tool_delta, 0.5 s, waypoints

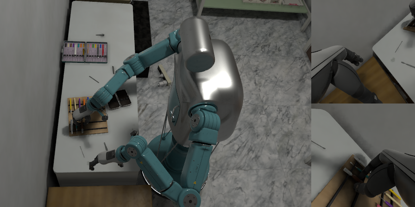R -186 1396 819, 0 100 0, -98 0 -20, 5, tips 15 32 124, 16 61 125, 6 44 74. L -41 1265 550, 0 100 0, 100 0 9, 96, tips 15 12 123, 21 -106 124, 4 -106 125. Base. Camera 1598, 10 82 57, 99 -13 0

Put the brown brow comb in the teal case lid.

R500500501500500500495t500506500i500495500m500500500 B500500500
